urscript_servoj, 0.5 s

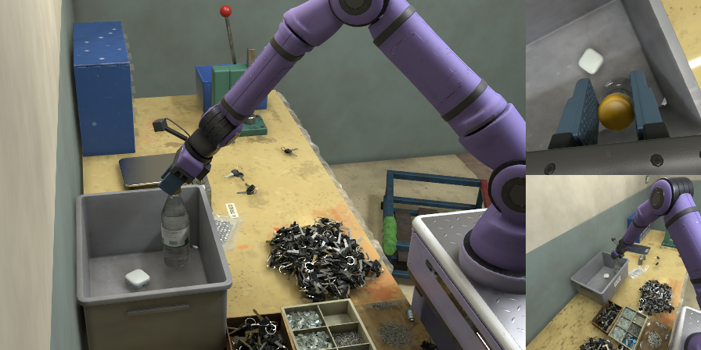R joints 39 45 8 100 98 7 65, 866 -453 241, 60 -16 -79, -27 -96 -1, 31. Camera 1006 961 1060, -21 -85 -49, -97 23 3
servoj([0.6866, 0.7798, 0.1314, 1.7501, 1.7023, 0.1259, 1.1326])
rq_move(172)

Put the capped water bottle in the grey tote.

servoj([0.6126, 0.8086, 0.0340, 1.7499, 1.8993, 0.1853, 0.9717])
rq_move(104)
